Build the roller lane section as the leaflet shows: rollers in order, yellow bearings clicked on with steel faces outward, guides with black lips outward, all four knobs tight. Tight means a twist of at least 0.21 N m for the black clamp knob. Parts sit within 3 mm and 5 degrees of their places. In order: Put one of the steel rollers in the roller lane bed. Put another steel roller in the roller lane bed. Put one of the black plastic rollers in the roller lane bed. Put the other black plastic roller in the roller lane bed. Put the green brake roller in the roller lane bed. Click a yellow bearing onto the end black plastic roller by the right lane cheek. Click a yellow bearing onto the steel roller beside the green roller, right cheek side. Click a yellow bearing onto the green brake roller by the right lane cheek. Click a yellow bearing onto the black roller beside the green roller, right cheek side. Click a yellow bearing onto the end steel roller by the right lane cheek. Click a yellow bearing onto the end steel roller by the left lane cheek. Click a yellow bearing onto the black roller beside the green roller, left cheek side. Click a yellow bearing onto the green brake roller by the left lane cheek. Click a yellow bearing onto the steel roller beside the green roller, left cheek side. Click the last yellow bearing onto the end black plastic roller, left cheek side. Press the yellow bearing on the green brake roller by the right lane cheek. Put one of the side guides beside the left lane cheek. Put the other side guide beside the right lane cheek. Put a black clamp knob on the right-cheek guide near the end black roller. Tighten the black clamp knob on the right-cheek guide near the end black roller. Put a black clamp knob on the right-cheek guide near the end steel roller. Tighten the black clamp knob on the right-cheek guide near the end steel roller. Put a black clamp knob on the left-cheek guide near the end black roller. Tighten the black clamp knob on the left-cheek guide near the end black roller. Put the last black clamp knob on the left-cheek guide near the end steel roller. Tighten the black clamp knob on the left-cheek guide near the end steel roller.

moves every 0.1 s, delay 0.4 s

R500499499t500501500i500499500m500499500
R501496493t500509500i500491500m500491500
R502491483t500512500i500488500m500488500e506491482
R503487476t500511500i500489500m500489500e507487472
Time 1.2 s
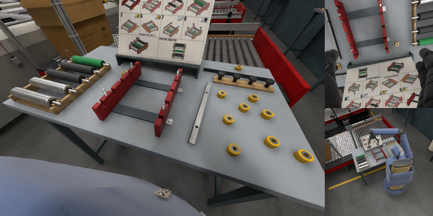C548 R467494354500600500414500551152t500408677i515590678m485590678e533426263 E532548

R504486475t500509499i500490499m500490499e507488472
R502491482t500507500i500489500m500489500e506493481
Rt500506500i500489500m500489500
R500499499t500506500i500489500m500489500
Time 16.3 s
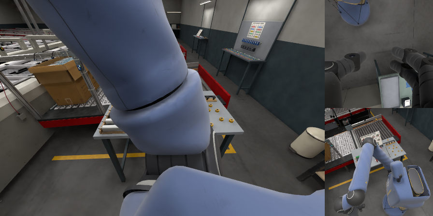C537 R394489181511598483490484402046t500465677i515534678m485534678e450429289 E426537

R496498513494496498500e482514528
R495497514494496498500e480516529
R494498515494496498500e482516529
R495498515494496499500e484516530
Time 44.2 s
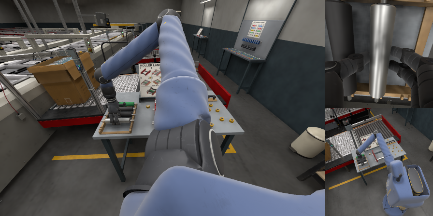C537 R411652415500600503507503400033t500473675i515529677m485529677e503506415 E426537

R501484499
R502471499
R509464500e525500500
R518463501e533505501
R525470503e534504499
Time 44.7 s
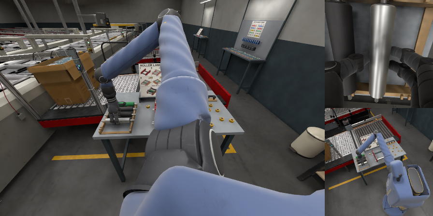C537 R411652415500600503507503400033t500473675i515529677m485529677e503506415 E426537

R529481504499500499500e528494495
R533490505e523482490
R537493505e519468483
R544494506e518457476
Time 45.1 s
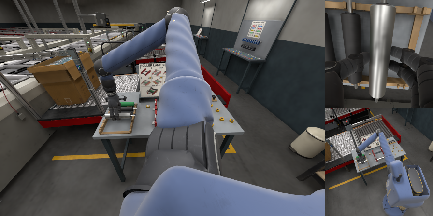C537 R415639416499600504507504400033t500473675i515529677m485529677e514504415 E426537

R551495508500499500500e524463476
R555495510e533477480
R556497512499500500500e535487484
R554498515e531488484
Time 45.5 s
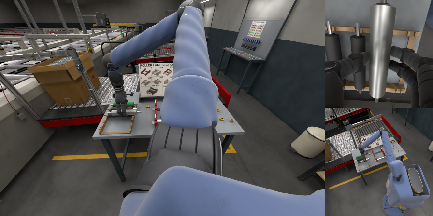C537 R429634418500600503507503400033t500473675i515529677m485529677e526496410 E426537

R553498517e527488483
R550497519e523490484
R550496522499500499500e520491486
R549497525e516493489
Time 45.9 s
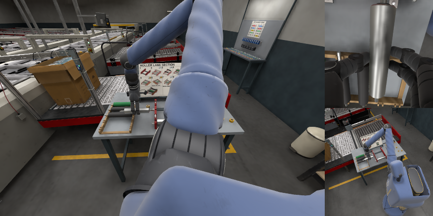C537 R451633424499600502507502400033t500473675i515529677m485529677e539484401 E426537

R548497530e513495491
R545497532e510498494
R544497532500500500500e507500497
R544498533
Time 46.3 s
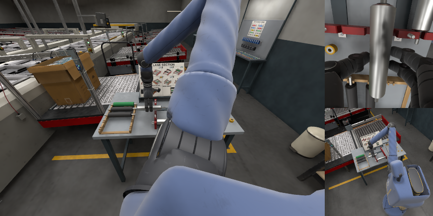C537 R470633431499600501507501400033t500473675i515529677m485529677e550478393 E426537

R540501529
R526508519
R514511510
R505506503
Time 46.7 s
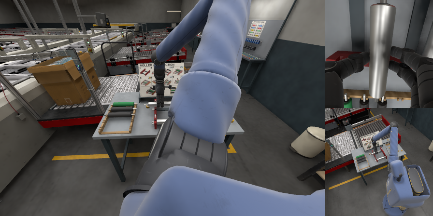C537 R492634447499600500507500400033t500473675i515529677m485529677e556476389 E426537

hold
hold
R500497498
hold
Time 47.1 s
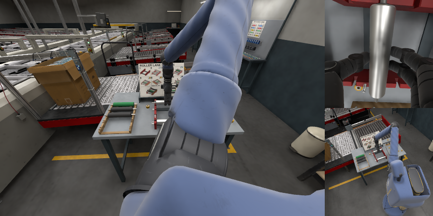C537 R504638456499600499507500400033t500473675i515529677m485529677e557478389 E426537

hold
R500499499
hold
hold
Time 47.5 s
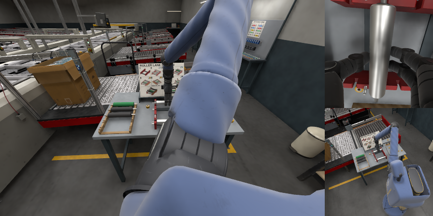C537 R504638456500600500507500400033t500473675i515529677m485529677e557478390 E426537

hold
R501499499
R502501499500500499500
R502502498
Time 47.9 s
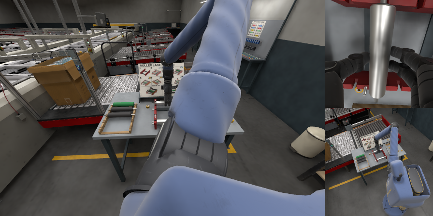C537 R504639456500600500507500400033t500473675i515529677m485529677e557479390 E426537

R501503498
R501503498
R501503499
R501503499
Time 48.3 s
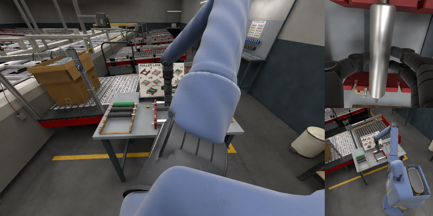C537 R504640457501600500507500400033t500473675i515529677m485529677e557479391 E426537

R501503499
R501505499
R500506500
R500504500
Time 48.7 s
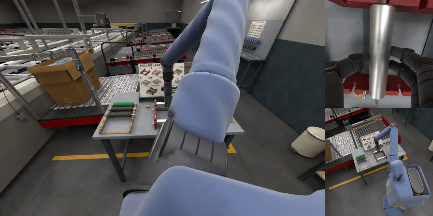C537 R504642456500600500507500400033t500473675i515529677m485529677e557480392 E426537

R500497499500500500500
hold
hold
hold
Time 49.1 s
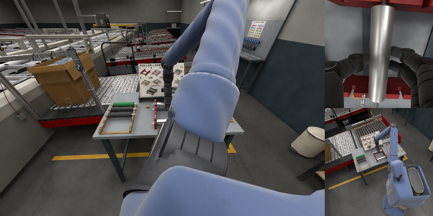C537 R504644457500600500507500400033t500473675i515529678m485529677e557482393 E426537

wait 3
R500497500
R500495500t500524491
R501494500501500499500
R502495500501501498500
R502496500
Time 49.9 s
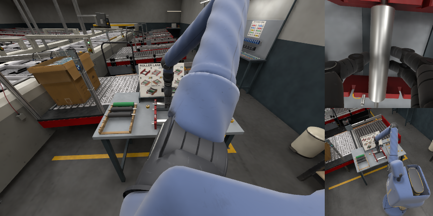C537 R504644456500600500507500400033t500473675i515529678m485529677e557482393 E426537

R501498500
R501500499
R501501499
R501502499
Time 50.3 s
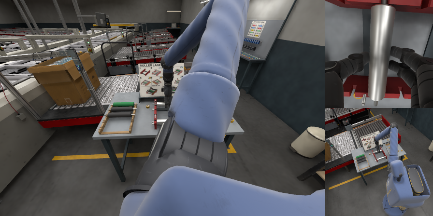C537 R505644457501600500506500400033t500473675i515528678m485528677e557482392 E426537

R501504499
R501505500
R501505500
R501504500
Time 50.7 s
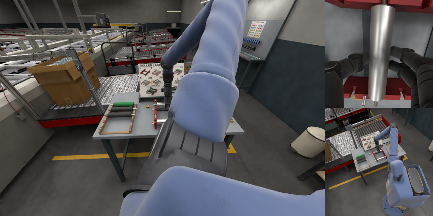C537 R505645457501600500506500400033t500473675i515529678m485528677e556482393 E426537

R501502500
hold
hold
R501497499500500500500
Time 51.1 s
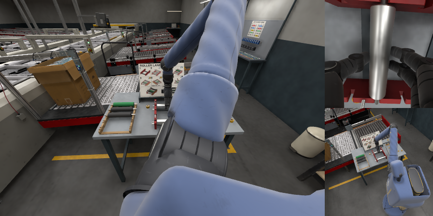C537 R505647457501600500506500400033t500473675i515529678m485529677e556484394 E426537

hold
hold
hold
R501497498500500500500
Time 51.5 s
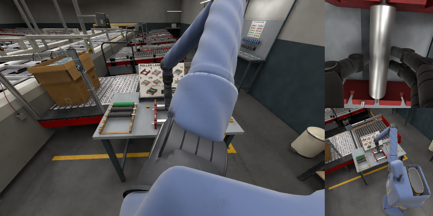C537 R505648457502600500506500400033t500473675i515528677m485529677e556484395 E426537

hold
hold
R501497499
R501497499500500500500
hold
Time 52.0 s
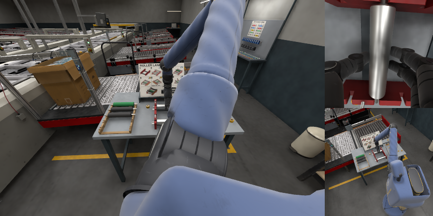C537 R505648456503600500506500400033t500473675i515528677m485528677e555484395 E426537

hold
hold
Rt500524491i500478493m500479493
R501499499t500512496i500489497m500490497
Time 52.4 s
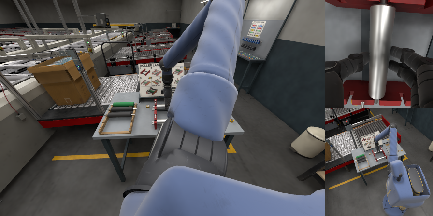C537 R505648456503600500506499400033t500473675i515528677m485528677e555484395 E426537

R501500500501500502500t500499500i500500501m500501500
R501500501t500498500i500502500m500502500
Rt500497500i500502500m500502500
Rt500497500i500502499m500502500
hold
R500498499
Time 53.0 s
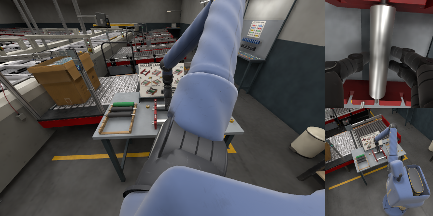C537 R505648457502600500506500400036t500472675i515530678m485530678e555484395 E426537

hold
hold
hold
hold
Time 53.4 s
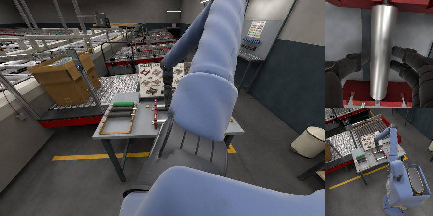C537 R505648457502600500506500400042t500469675i515533678m485533678e556484395 E426537

hold
R500497498
Ri500499500
Rm500499500
R501499499
hold
R501496499
R500485499
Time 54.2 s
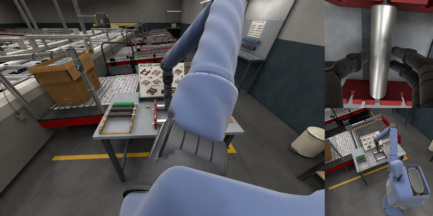C537 R505648457502600500506500400042t500468676i515533677m485533678e556484395 E426537

R497473498i500501500
R485462495
R471458491t500498500m500501500
R455469488t500497501
R444484486
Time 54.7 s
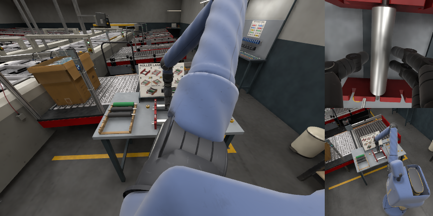C537 R505644457502600500506500400041t500468675i515532677m485532678e556483393 E426537

R439495485499500501500t500498501m500501500
R439498484
R439499483t500499500e472516521
R440498483e469516521
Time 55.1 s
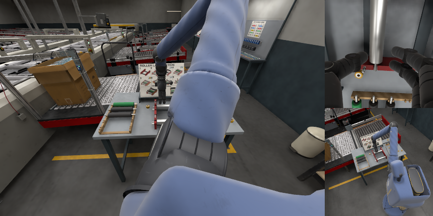C537 R490630453501600501506501400044t500466676i515533678m485533678e553476390 E426537

R439498483e468518521
R440498484e466518520
R444499485500501501500e466518518
R446498486e470523519
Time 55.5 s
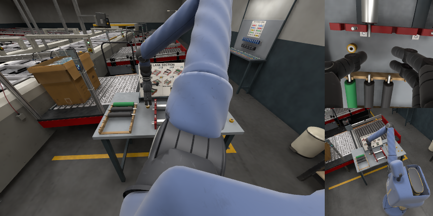C537 R464630446501600500506500400046t500465677i515533678m485534678e543480397 E426537

R449499486
R451500486e468523516
R457504487e473526516
R468509491e478523513
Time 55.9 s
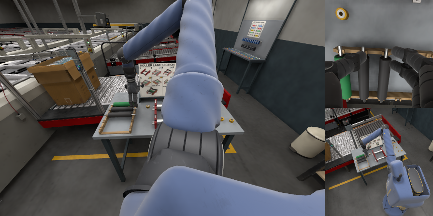C537 R442630440501600500506500400046t500465676i515533678m485534678e529486404 E426537

R481510495e483513507
R493505497e492507504
Re499504502
hold
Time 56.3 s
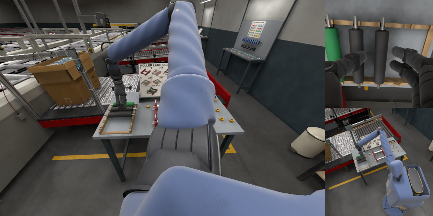C537 R419631434501600500506500400046t500465676i515533678m485534678e516495410 E426537

hold
R494508498500500501500
R489519498500499501500
R488529498500499501500
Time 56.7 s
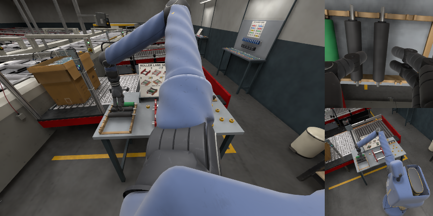C537 R416634433501600500506500400046t500465676i515533678m485534678e511497412 E426537

R490532498
R494529498
R498520498
R501510498
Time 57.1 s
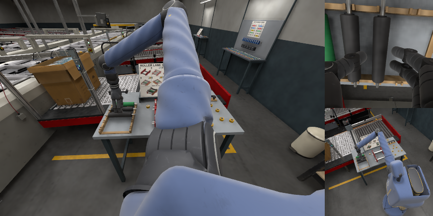C537 R413638433500600500506500400046t500465676i515533678m485534678e508499413 E426537

hold
hold
Rt500504500i500497500m500496500
Rt500512500i500489500m500489500
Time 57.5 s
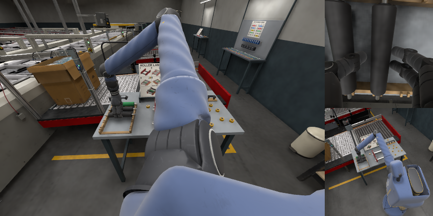C537 R410651433500600500507500400046t500465676i515533678m485534678e502505415 E426537

Rm500489500
Rt500501500i500500501m500499500
Rt500509496i500494497m500493497
Rt500521491i500485494m500484494
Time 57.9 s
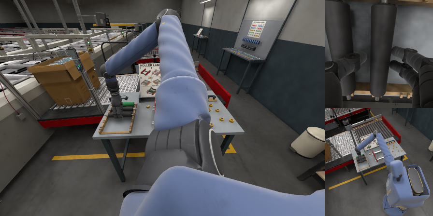C537 R410652433499600500507500400044t500466676i515533678m485532678e502506415 E426537

Rt500527488i500479492m500479492
Ri500480493
Rt500527489i500477493m500476492
hold
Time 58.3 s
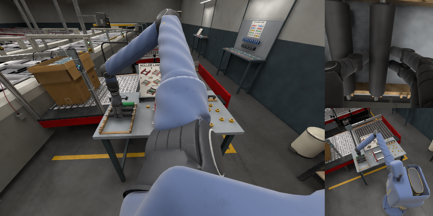C537 R410652433499600500507500400035t500471676i515529678m485529678e502506415 E426537

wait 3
R501497499
hold
hold
R501484499
R503471499499500500500
R513468497498500500500e524502501
R525473496497500500500e532503501
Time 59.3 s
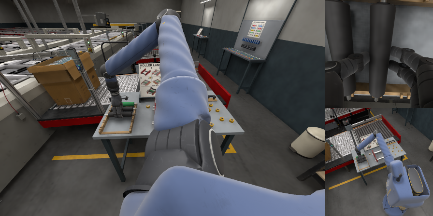C537 R410652433499600500507500400033t500473675i515528677m485528678e503506415 E426537

R535482496496500500500e527489494
R540489496496499499500e518473487
R544493495496500499500e514466483
R548494495496500499500e517468482
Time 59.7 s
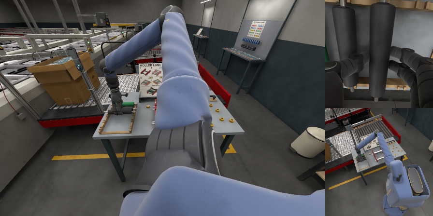C537 R412643433499600499507499400033t500473675i515528678m485528678e509504415 E426537

R552494495495500499500e525480486
R555495495495500500500e532490489
R557495496495500500500e532491488
R557495496494500499500e528490487
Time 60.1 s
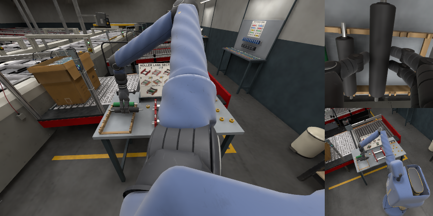C537 R428639431499600493507493400033t500473675i515528678m485528678e520494409 E426537

R556495494494500499500e524490487
R556495494495500499500e522488486
R557495494495500499500e519488486
R557495495495500499500
